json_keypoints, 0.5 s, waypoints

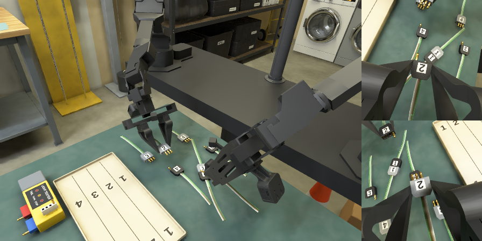R 473 21 66, 9 60 -80, 99 -16 -1, 31. L 446 176 74, 1 -51 -86, -100 -4 1, 31. Camera 790 403 518, -57 -57 -59, -71 70 2
{"right": {"points": [462.0, -51.0, 161.8, 447.2, 24.8, 66.4, 497.8, 16.7, 65.8]}, "left": {"points": [444.5, 237.5, 177.3, 420.4, 175.3, 74.3, 471.7, 177.6, 73.8]}}

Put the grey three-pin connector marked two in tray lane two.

{"right": {"points": [462.0, -51.0, 159.8, 452.1, 24.0, 64.3, 492.9, 17.5, 63.9]}, "left": {"points": [445.9, 236.1, 173.3, 426.6, 174.1, 70.3, 468.4, 176.0, 69.8]}}
